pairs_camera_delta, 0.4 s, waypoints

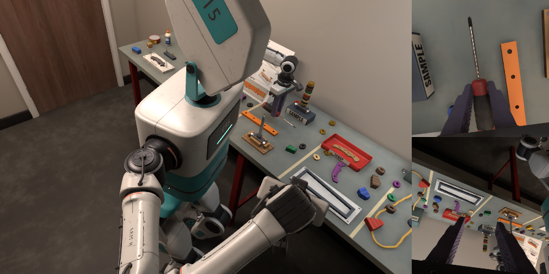R 217 138 689, 31 9 95, -87 -37 32, 56. L 339 -118 1338, -4 71 70, -77 42 -47, 27. Base. Camera 889, 5 -72 -70

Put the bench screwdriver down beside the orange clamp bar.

R: position x=+0 y=+0 z=+0 | L: position x=-1 y=+12 z=+11 rotation rx=+0.8 ry=-0.6 rz=+0.6 grip=-27 | base forward=+0 left=+0 turn_left=+0.0
